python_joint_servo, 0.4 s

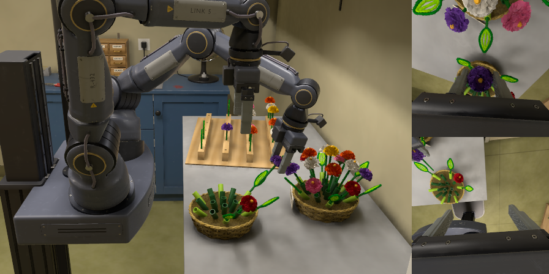R joints 0 5 16 95 -21 86 19, 390 -218 1203, 0 0 -100, 0 -100 0, 110. L joints -34 66 -21 56 0 82 37, 534 -5 989, -22 11 -97, 21 -97 -16, 47. Torso joints 582. Base. Camera 256 -1080 1512, 6 92 -38, 100 -6 2
right.servo_j([-0.007, 0.095, 0.276, 1.654, -0.363, 1.502, 0.329])
right.gripper.move(0.110)
left.servo_j([-0.599, 1.147, -0.374, 0.979, 0.005, 1.435, 0.638])
left.gripper.move(0.047)
torso.move(0.582)
base.move(0.000, 0.000, 0.000)

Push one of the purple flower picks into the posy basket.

right.servo_j([-0.007, 0.095, 0.276, 1.651, -0.362, 1.505, 0.328])
left.servo_j([-0.634, 1.176, -0.392, 1.028, 0.043, 1.368, 0.651])
left.gripper.move(0.037)
torso.move(0.581)
